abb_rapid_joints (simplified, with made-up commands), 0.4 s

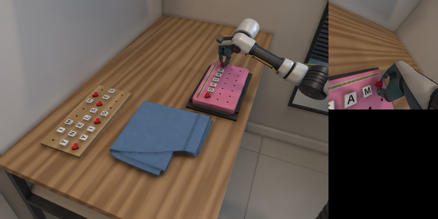R joints 44 48 64 13 -79 40, 504 -689 67, 0 -1 -100, 47 -89 1, 10, tips 15 28 124, 15 62 125, 6 45 63, -10 43 56, -22 42 51. Torso joints 259. Base. Camera 607 419 710, 11 -75 -65, -99 -15 0
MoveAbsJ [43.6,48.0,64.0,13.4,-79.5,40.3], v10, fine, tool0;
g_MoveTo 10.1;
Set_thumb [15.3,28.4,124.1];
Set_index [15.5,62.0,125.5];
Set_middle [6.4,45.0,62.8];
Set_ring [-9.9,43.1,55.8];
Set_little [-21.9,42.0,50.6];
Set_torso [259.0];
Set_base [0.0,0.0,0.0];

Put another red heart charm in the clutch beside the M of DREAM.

MoveAbsJ [42.7,47.9,63.7,13.5,-78.5,40.7], v30, fine, tool0;
g_MoveTo 0.0;
Set_thumb [17.3,37.4,122.1];
Set_index [16.4,53.4,122.5];
Set_middle [6.3,44.4,63.4];
Set_ring [-10.1,43.3,55.7];
Set_little [-21.4,41.6,50.8];
